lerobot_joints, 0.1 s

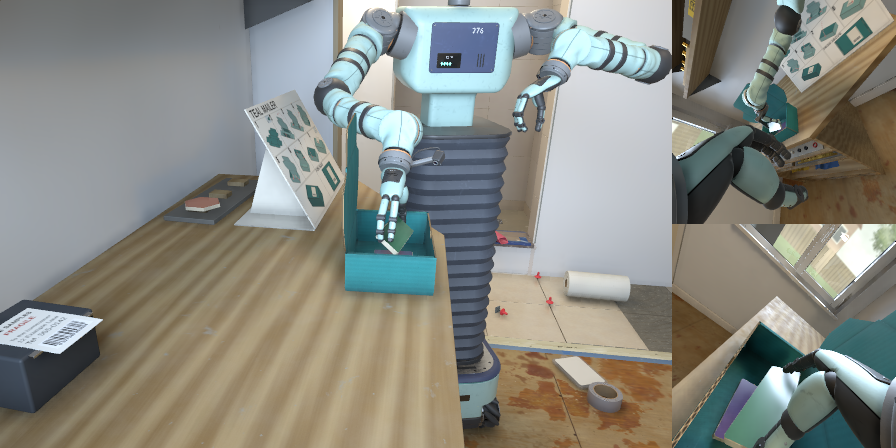R joints 48 39 -44 68 43 -72 87, 636 -300 71, 11 3 -99, 88 -46 9, 81, tips 14 -20 99, 18 86 105, 3 99 103. L joints 59 52 -53 124 84 -72 27, 408 55 220, 17 0 -98, -33 94 -6, 36, tips 13 -15 105, 18 -64 105, 4 -64 105. Torso joints 346. Base. Camera 1513 -504 416, -93 10 -35, 10 99 0
{"right_j1.pos": 48.2, "right_j2.pos": 39.1, "right_j3.pos": -43.8, "right_j4.pos": 67.7, "right_j5.pos": 42.5, "right_j6.pos": -72.1, "right_j7.pos": 87.5, "right_grip.pos": 100, "right_thumb_x.pos": 13.6, "right_thumb_y.pos": -19.5, "right_thumb_z.pos": 98.6, "right_index_x.pos": 18.1, "right_index_y.pos": 86.2, "right_index_z.pos": 105.2, "right_middle_x.pos": 3.3, "right_middle_y.pos": 98.9, "right_middle_z.pos": 102.7, "left_j1.pos": 58.9, "left_j2.pos": 52.5, "left_j3.pos": -53.4, "left_j4.pos": 123.6, "left_j5.pos": 84.5, "left_j6.pos": -72.0, "left_j7.pos": 27.0, "left_grip.pos": 45, "left_thumb_x.pos": 12.9, "left_thumb_y.pos": -15.0, "left_thumb_z.pos": 104.8, "left_index_x.pos": 18.3, "left_index_y.pos": -64.1, "left_index_z.pos": 105.2, "left_middle_x.pos": 3.9, "left_middle_y.pos": -63.5, "left_middle_z.pos": 105.2, "t1.pos": 345.6, "forward.pos": 0.0, "left.pos": 0.0, "turn_left.pos": 0.0}

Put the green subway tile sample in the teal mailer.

{"right_j1.pos": 47.3, "right_j2.pos": 38.1, "right_j3.pos": -44.7, "right_j4.pos": 66.6, "right_j5.pos": 38.9, "right_j6.pos": -69.7, "right_j7.pos": 88.5, "right_grip.pos": 100, "right_thumb_x.pos": 11.4, "right_thumb_y.pos": -15.4, "right_thumb_z.pos": 100.2, "right_index_x.pos": 18.0, "right_index_y.pos": 88.4, "right_index_z.pos": 104.3, "right_middle_x.pos": 3.9, "right_middle_y.pos": 89.9, "right_middle_z.pos": 104.8, "left_j1.pos": 58.9, "left_j2.pos": 52.5, "left_j3.pos": -53.4, "left_j4.pos": 123.6, "left_j5.pos": 84.5, "left_j6.pos": -72.0, "left_j7.pos": 27.0, "left_grip.pos": 45, "left_thumb_x.pos": 12.8, "left_thumb_y.pos": -14.3, "left_thumb_z.pos": 104.8, "left_index_x.pos": 18.2, "left_index_y.pos": -64.3, "left_index_z.pos": 105.6, "left_middle_x.pos": 3.9, "left_middle_y.pos": -63.6, "left_middle_z.pos": 105.2, "t1.pos": 345.6, "forward.pos": 0.1, "left.pos": 0.1, "turn_left.pos": 0.0}
